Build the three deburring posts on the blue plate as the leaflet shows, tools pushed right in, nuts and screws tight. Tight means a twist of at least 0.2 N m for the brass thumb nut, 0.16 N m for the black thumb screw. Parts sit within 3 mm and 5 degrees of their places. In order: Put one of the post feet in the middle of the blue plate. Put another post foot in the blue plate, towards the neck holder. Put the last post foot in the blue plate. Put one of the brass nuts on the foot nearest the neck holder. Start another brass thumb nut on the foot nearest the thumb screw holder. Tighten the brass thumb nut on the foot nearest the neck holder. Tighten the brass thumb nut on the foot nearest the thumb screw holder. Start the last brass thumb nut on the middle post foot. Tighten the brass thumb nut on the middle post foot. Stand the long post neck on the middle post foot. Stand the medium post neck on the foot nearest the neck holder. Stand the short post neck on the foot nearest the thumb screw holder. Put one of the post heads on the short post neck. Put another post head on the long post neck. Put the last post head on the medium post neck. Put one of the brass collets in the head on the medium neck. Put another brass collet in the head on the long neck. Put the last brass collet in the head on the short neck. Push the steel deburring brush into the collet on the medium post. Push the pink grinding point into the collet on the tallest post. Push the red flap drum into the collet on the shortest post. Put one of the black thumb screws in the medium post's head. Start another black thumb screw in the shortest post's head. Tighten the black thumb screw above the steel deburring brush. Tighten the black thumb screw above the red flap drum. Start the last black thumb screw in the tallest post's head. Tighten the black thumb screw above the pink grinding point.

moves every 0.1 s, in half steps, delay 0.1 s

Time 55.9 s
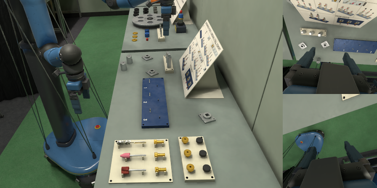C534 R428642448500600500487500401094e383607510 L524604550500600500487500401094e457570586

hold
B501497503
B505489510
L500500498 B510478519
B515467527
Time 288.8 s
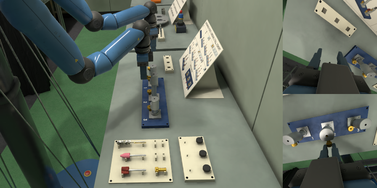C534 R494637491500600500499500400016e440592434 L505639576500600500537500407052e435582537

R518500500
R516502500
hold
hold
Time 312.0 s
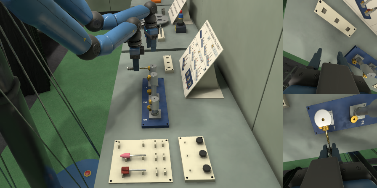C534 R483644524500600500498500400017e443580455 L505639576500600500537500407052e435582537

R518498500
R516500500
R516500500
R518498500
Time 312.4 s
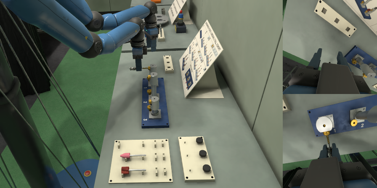C534 R487644524500600500498500400017e445578456 L505639576500600500537500407052e435582537

R518498500
R514498500
R508498499
hold
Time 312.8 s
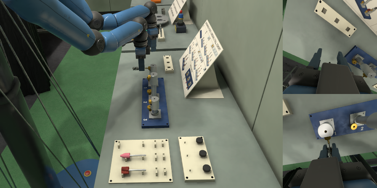C534 R490644524500600500498500400017e447576457 L505639576500600500537500407052e435582537

hold
hold
R500498500500500500515
hold
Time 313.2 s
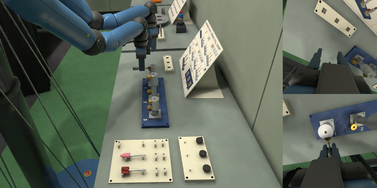C534 R490644524500600500498500400017e447576457 L505639576500600500537500407052e435582537

hold
hold
hold
hold
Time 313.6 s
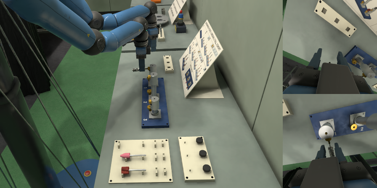C534 R490644524500600500498500400032e447576457 L505639576500600500537500407052e435582537

R498494500
R498480500
R497474494
R496478482
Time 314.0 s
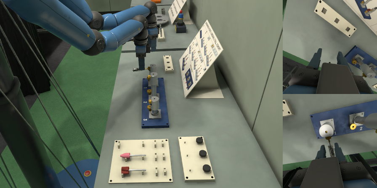C534 R490640523500600500498500400032e446577456 L505639576500600500537500407052e435582537

R493486463
R494496436
R494502414
R490504400
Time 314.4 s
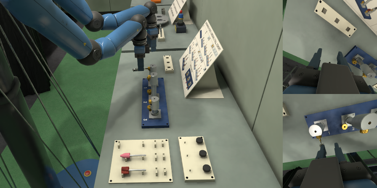C534 R489639511500600500498500400032e442586446 L505639576500600500537500407052e435582537

R489504395
R489504393
R491504394
R491504394
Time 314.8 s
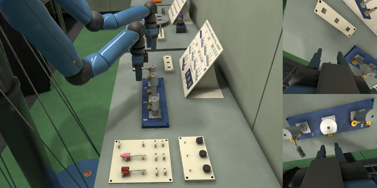C534 R487639487500600501498501400032e434595429 L505639576500600500537500407052e435582537

R491502394
R489502395
R491500394
R491500392
